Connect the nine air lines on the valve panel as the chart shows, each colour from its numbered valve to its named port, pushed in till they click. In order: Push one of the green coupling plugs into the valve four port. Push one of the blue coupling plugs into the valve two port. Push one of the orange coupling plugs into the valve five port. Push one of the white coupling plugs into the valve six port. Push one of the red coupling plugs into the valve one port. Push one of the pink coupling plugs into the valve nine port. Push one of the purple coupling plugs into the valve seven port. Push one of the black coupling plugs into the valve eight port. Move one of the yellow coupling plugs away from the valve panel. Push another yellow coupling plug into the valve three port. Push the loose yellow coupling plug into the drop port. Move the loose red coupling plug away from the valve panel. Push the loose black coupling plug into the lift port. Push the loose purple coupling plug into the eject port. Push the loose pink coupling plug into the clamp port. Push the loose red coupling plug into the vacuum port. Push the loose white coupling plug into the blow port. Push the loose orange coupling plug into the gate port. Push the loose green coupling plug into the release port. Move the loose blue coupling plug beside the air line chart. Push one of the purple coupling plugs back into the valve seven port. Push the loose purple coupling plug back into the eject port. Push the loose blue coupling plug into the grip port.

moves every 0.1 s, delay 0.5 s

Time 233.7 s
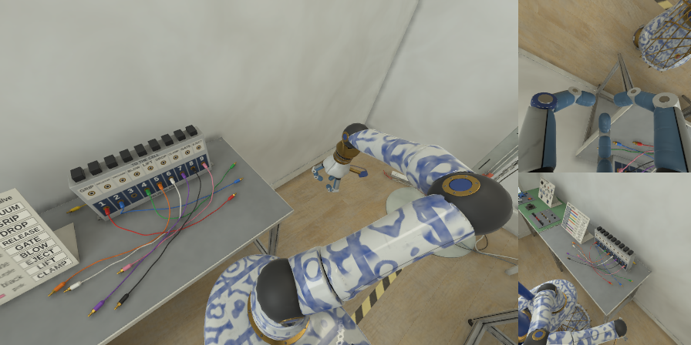C548 R561658383491599511422500437030t500477633i519512633m480512633e579569301 E461548

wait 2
B500496500
B500490500
B500483500
B500476500
B500470500
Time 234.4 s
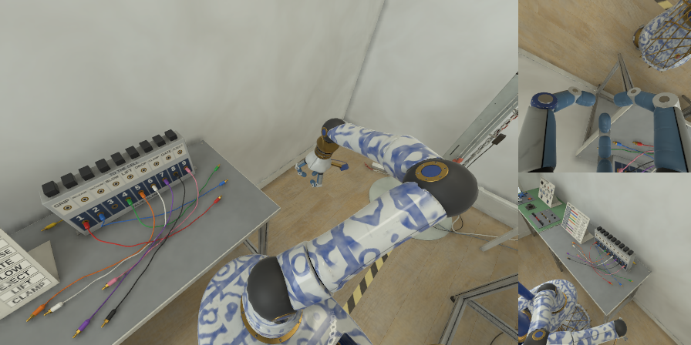C548 R552658387490599510426500433030t500477633i519512633m480512633e575569306 E458548

B500464500
B500459500
B500456500
B500453500
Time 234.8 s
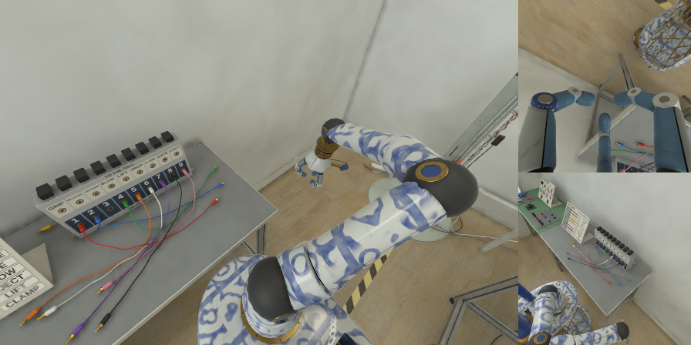C548 R552658387490599510426500433030t500477633i519512633m480512633e574569305 E458548

B500450500
B499450500
B499450500
B500451500
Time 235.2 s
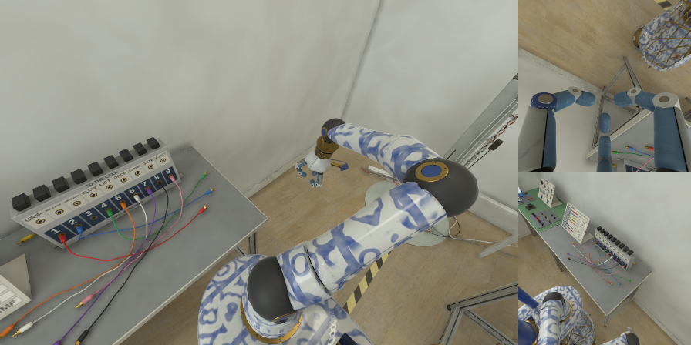C548 R552658387490599510426500433030t500477633i519512633m480512633e573569304 E458548

B500453500
B500457500
B500461500
B500466500
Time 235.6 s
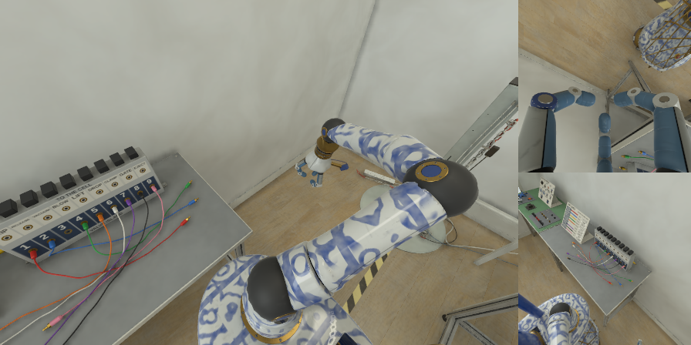C548 R552658387490599510426500433030t500477633i519512633m480512633e573569304 E458548

B500471500
B500477500
B500485500
B500492500
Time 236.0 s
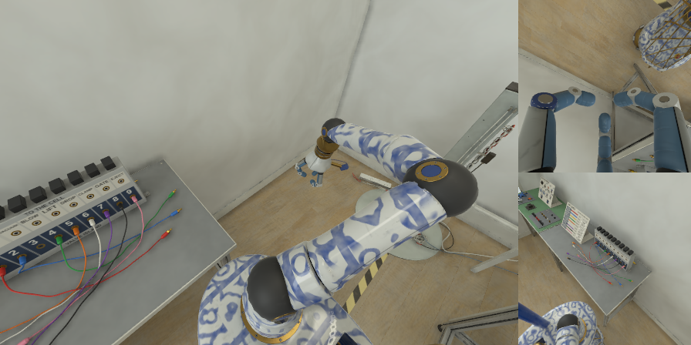C548 R552658387490599510426500433030t500477633i519512633m480512633e573569305 E458548

B500496501
B500496506
B501493513
B502489520
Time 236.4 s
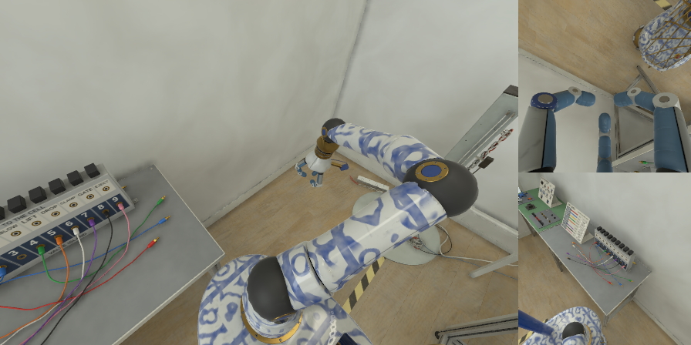C548 R551658387490599510426500433030t500477633i519512633m480512633e574569305 E458548

B502485527
B503481534
B503477541
B504474547
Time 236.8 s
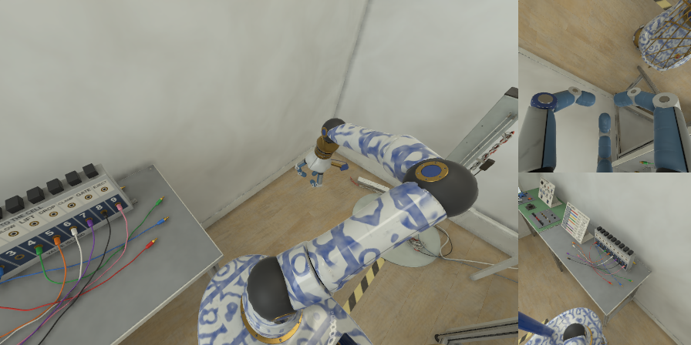C548 R552658387490599510426500433030t500477633i519512633m480512633e575569306 E458548

B505470553
B506467558
B506464564
B507461568
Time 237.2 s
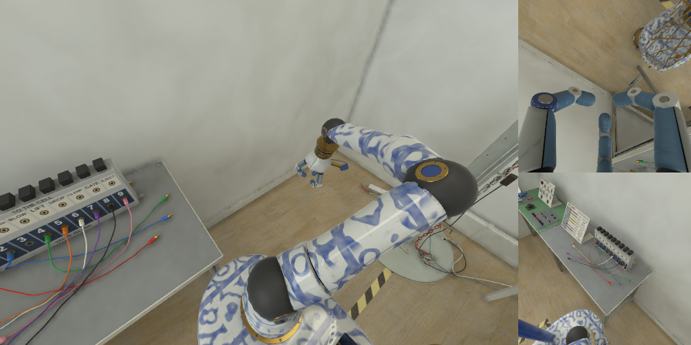C548 R552658387490599510426500433030t500477633i519512633m480512633e575569304 E458548

B508458573
B508457577
B509455580
B509453583
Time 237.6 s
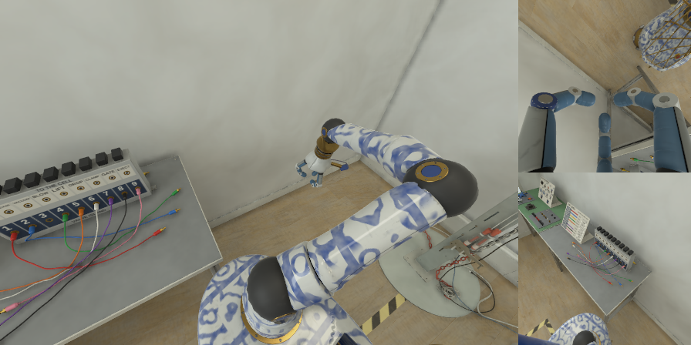C548 R552658387490599510426500433030t500477633i519512633m480512633e574569303 E458548

B510452585
B510451587
B510451587
B510451588
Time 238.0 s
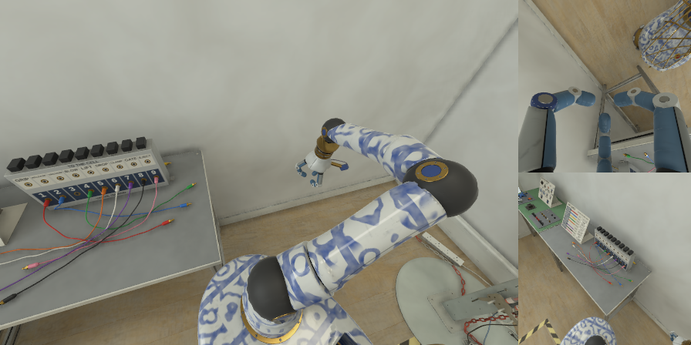C548 R552658387490599510426500433030t500477633i519512633m480512633e574569303 E458548

B510451588
B509451587
B509451587
B509452584
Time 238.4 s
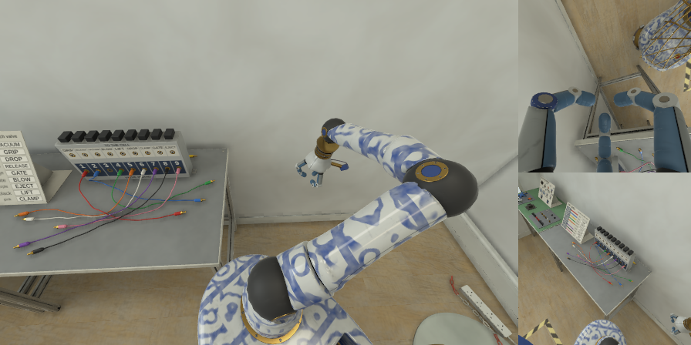C548 R552658387490599510426500433030t500477633i519512633m480512633e574569302 E458548

B509454581
B509456578
B508458575
B507459572
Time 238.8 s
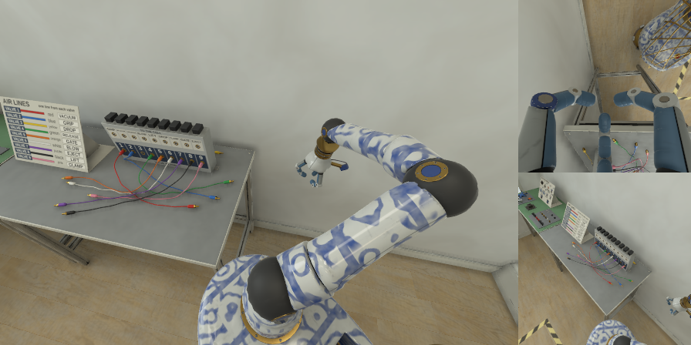C548 R552658387490599510426500433030t500477633i519512633m480512633e574569302 E458548

B507462568
B507465562
B506468557
B504471550
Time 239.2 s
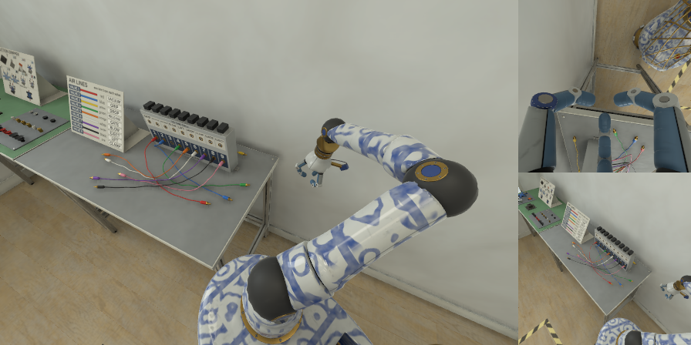C548 R552658387490599510426500433030t500477633i519512633m480512633e574569303 E458548

B504475544
B503478539
B503482532
B502486524
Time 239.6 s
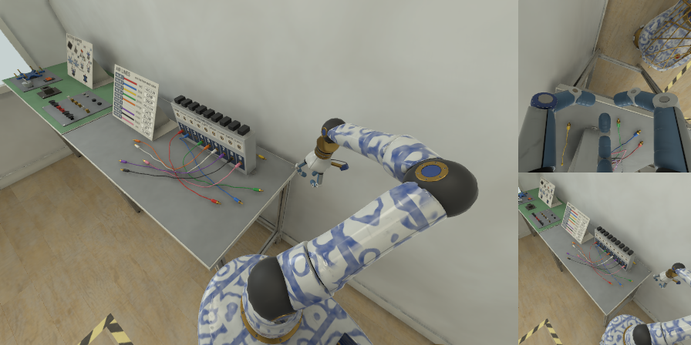C548 R552658387490599510426500433030t500477633i519512633m480512633e575569303 E458548

B501490517
B501494511
hold
hold
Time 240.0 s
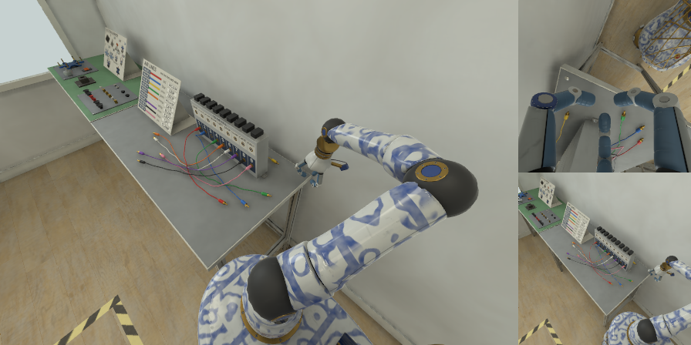C548 R552658387490599510426500433030t500477633i519512633m480512633e575569304 E458548

hold
hold
hold
hold
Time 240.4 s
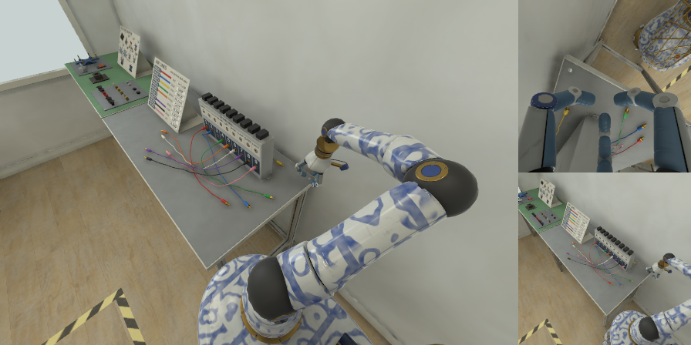C548 R552658387490599510426500433030t500477633i519512633m480512633e575569306 E458548

R496505511500502500500
R493510522500504500500
R490514531499506501500
R489515533499507501500
R486515534500506500500
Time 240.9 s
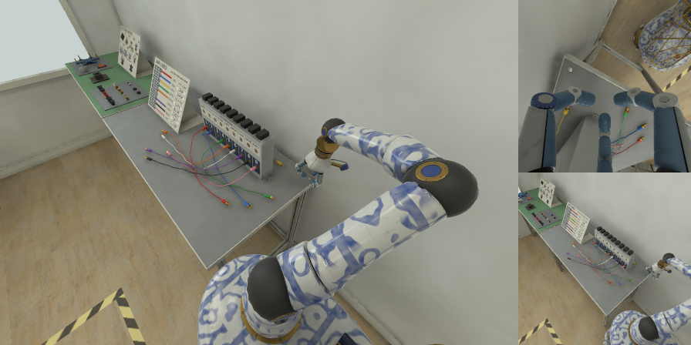C548 R552658387490599510426500433030t500477633i519512633m480512633e575569306 E458548

R485515534501505500500
R483514534501504500500e488519531
R481513533500503500500e486520531
R478512532e483518531
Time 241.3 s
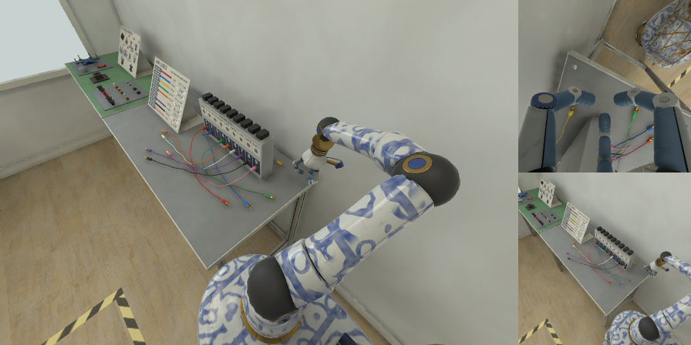C548 R549662394490599510423499436030t500477633i519512633m480512633e573572314 E458548

R477511530e481516528
R480509526
R485507520
R491503511501501500500
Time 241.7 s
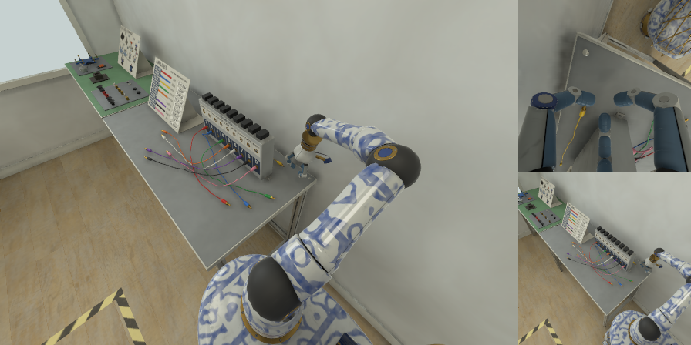C548 R543668409490599510418498442030t500477633i519512633m480512633e568579328 E458548

hold
hold
hold
R496506507
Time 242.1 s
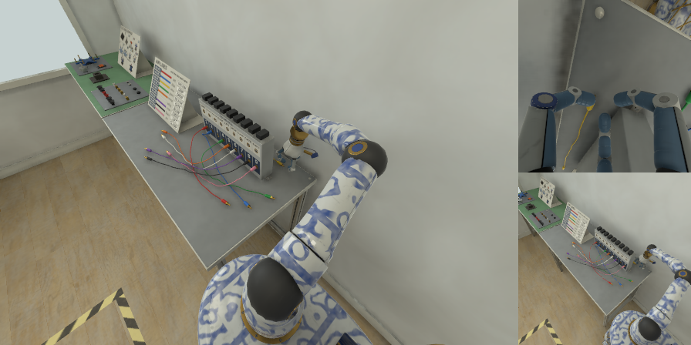C548 R534673421490599509418497443030t500477633i519512633m480512633e561587340 E458548

R491512514
R488517517
R490519515501499499500
R493519510
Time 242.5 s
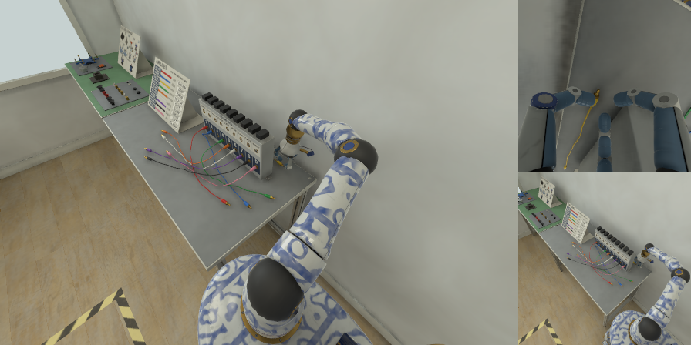C548 R532673424490599510417498444030t500477633i519512633m480512633e559588343 E458548

R496517506
R498511502
hold
hold
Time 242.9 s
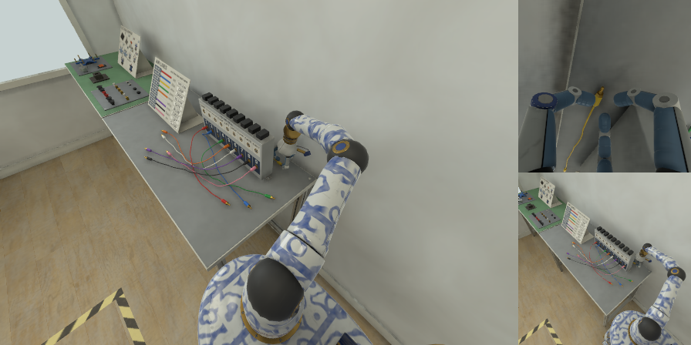C548 R529678428490599510417497444030t500477633i519512633m480512633e555592347 E458548

hold
Rt500502500i497498500m503498500
Rt500505500i495497500m505497500
R500500500
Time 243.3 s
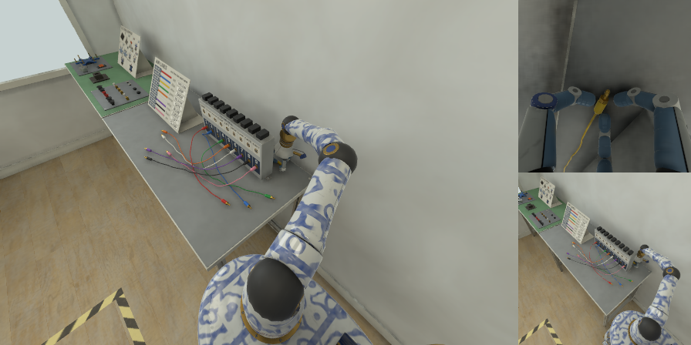C548 R527685431491599511418499443030t500477633i519512633m480512633e552597350 E458548

Rt500504500i495497500m505497500
Rt500504500i495497500m505497500
Rt500498500i495497500
R500501500i495497500m505496499
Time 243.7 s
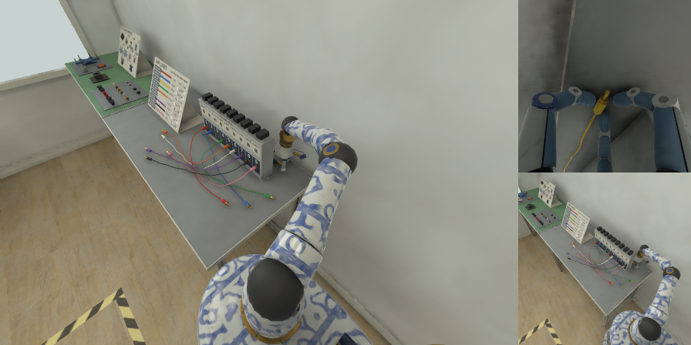C548 R527685431491599511418499443027t500478633i518511633m482511633e552597350 E458548

Ri495497500m505495499
R500501500i495497499m505496499
R500501500i495497499m505497499
R500502500m505497499
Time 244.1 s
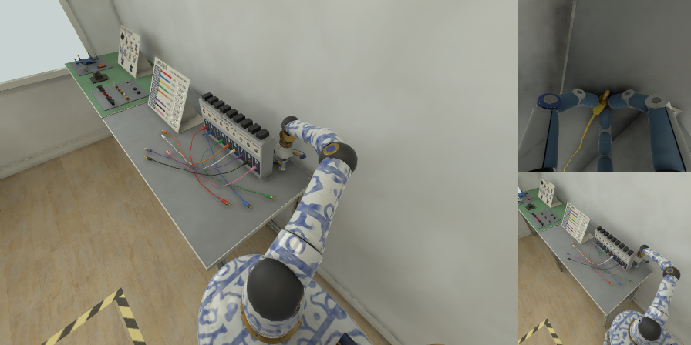C548 R527685431491599511418499443016t500483633i512507633m487509634e552597350 E458548

Rt500504499i498498498m502498498
R500502501t500506497i495496495m505497495
Rt500509495i491495492m508495492
hold
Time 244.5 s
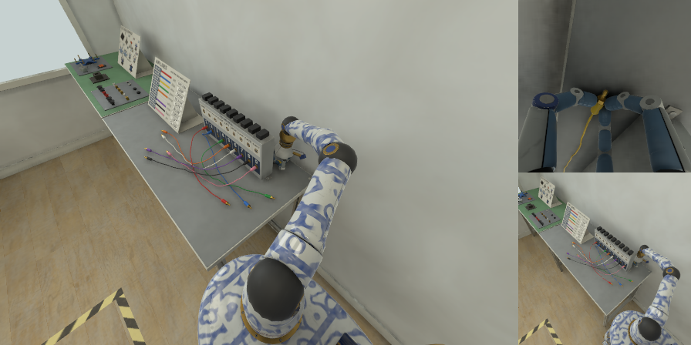C548 R527685431491599511418499443010t500479633i507505633m492505633e552597350 E458548

R500501500t500508496
hold
hold
hold
